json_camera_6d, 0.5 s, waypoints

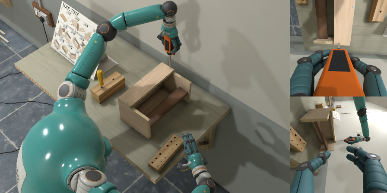R 176 190 1666, -28 -73 63, -3 -65 -76, 40, tips 0 -29 146, 12 28 147, -12 28 146. L 121 -241 1898, 6 64 77, -72 -50 47, 35, tips 0 26 144, 12 -26 146, -12 -26 146. Base. Camera 1605, -3 -65 -76
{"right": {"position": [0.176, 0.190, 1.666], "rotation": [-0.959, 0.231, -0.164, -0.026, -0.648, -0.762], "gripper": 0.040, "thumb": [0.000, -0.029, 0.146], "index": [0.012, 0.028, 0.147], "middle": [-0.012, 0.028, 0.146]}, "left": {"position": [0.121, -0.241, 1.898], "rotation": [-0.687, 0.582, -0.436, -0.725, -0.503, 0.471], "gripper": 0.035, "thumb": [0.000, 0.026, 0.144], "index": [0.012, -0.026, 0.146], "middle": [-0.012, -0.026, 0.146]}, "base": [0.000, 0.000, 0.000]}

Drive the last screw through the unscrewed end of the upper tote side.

{"right": {"position": [0.177, 0.190, 1.666], "rotation": [-0.959, 0.231, -0.165, -0.026, -0.648, -0.761], "gripper": 0.040, "thumb": [0.000, -0.029, 0.146], "index": [0.012, 0.029, 0.146], "middle": [-0.012, 0.028, 0.146]}, "left": {"position": [0.122, -0.238, 1.904], "rotation": [-0.687, 0.578, -0.441, -0.725, -0.505, 0.468], "gripper": 0.020, "thumb": [0.000, -0.010, 0.127], "index": [0.012, 0.002, 0.136], "middle": [-0.012, 0.003, 0.135]}, "base": [0.000, 0.000, 0.000]}
